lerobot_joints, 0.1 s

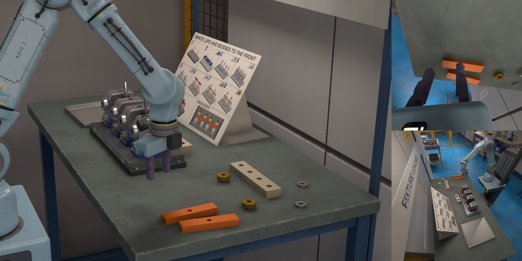R joints -18 26 -36 121 12 46 18, 468 -78 106, 0 0 -100, 90 43 0, 43. Torso joints 522. Base. Camera -62 -1403 707, 40 86 -33, 91 -42 0
{"j1.pos": -17.6, "j2.pos": 26.2, "j3.pos": -36.1, "j4.pos": 120.7, "j5.pos": 11.8, "j6.pos": 46.5, "j7.pos": 18.1, "grip.pos": 59, "t1.pos": 521.7, "forward.pos": 0.0, "left.pos": 0.0, "turn_left.pos": 0.0}

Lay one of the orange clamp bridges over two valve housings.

{"j1.pos": -8.5, "j2.pos": 28.8, "j3.pos": -29.1, "j4.pos": 117.4, "j5.pos": 10.5, "j6.pos": 44.7, "j7.pos": 0.9, "grip.pos": 59, "t1.pos": 521.7, "forward.pos": 0.0, "left.pos": 0.2, "turn_left.pos": 0.0}
